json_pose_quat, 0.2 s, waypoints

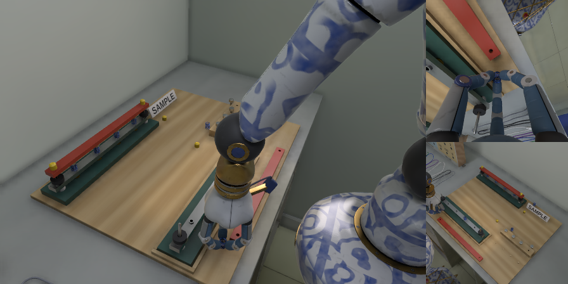R 358 141 49, 1 1 -100, -44 90 0, 10, tips 0 -13 146, 12 7 146, -11 7 146. Base. Camera 246 485 564, 32 -73 -61, -89 -44 6
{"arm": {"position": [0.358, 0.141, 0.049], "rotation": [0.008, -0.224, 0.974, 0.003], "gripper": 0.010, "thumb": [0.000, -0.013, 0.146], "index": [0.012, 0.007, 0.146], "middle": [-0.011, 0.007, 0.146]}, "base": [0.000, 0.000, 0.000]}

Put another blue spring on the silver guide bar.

{"arm": {"position": [0.410, 0.135, 0.087], "rotation": [0.076, 0.159, 0.984, 0.018], "gripper": 0.000, "thumb": [0.000, -0.009, 0.144], "index": [0.005, 0.003, 0.143], "middle": [-0.005, 0.003, 0.143]}}
